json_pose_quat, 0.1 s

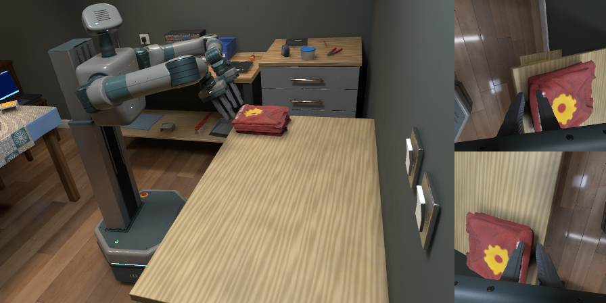R 559 29 880, 43 4 -90, -90 12 -42, 25. L 578 173 880, 40 -16 -90, 90 -12 42, 26. Base. Camera 866 -1427 1572, -20 84 -51, 98 17 -10
{"right": {"position": [0.559, 0.029, 0.880], "rotation": [0.180, -0.649, 0.727, -0.131], "gripper": 0.025}, "left": {"position": [0.578, 0.173, 0.880], "rotation": [0.198, 0.741, 0.633, 0.104], "gripper": 0.026}, "base": [0.000, 0.000, 0.000]}

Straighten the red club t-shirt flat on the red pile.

{"right": {"position": [0.551, 0.030, 0.893], "rotation": [0.157, -0.652, 0.734, -0.104]}, "left": {"position": [0.570, 0.173, 0.892], "rotation": [0.169, 0.746, 0.640, 0.080]}}
